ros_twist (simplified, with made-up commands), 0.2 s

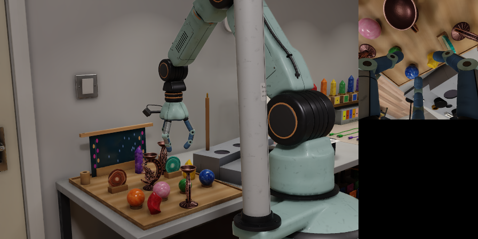R 485 -16 146, 1 0 -100, 42 -91 1, 59, tips 0 -38 146, 32 19 146, -33 19 146. Base. Camera -537 757 469, 78 -60 -18, -62 -79 -2

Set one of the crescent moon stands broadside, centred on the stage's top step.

twist: {linear: {x: 0.061, y: 0.211, z: 0.015}, angular: {x: -0.03, y: 0.04, z: 0.29}}
gripper: {position: 0.060}
thumb: {thumb_x: 0.000, thumb_y: 0.000, thumb_z: 0.000}
index: {index_x: 0.000, index_y: 0.000, index_z: 0.000}
middle: {middle_x: 0.000, middle_y: 0.000, middle_z: 0.000}
cmd_vel: {linear: {x: 0.000, y: 0.000}, angular: {z: 0.00}}
